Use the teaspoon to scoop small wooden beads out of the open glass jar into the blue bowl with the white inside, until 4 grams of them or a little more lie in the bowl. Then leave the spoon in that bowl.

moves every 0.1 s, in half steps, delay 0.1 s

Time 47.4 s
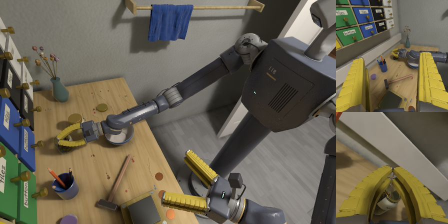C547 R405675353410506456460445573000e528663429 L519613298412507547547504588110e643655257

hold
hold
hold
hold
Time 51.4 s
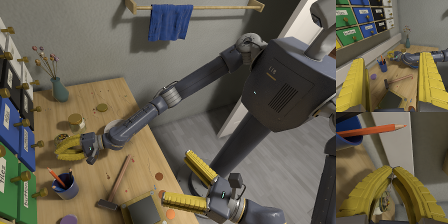C547 R411673337406509468482406527000e523655420 L519613298412507547547504588110e643655257

R510506479536498517500
R509508483536498515500
R508508491536498515500
R505506493534498516500
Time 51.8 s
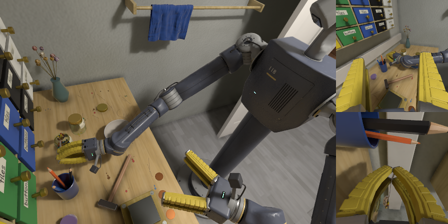C547 R413674333405506468493400502000e523654417 L519613298412507547547504588110e643655257

R503506494524498512500
R503504496515498507500
R502502500508500503500
hold
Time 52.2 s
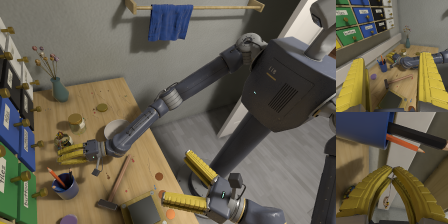C547 R413675332405504468500401486000e523654416 L519613298412507547547504588110e643655257

hold
hold
hold
hold
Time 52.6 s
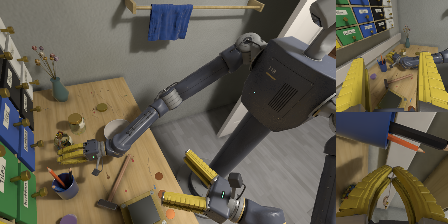C547 R413675333405504468501401486000e524654416 L519613298412507547547504588110e643655257

hold
R500502500504500501500
R500504500506500503500
R503506505509502504500
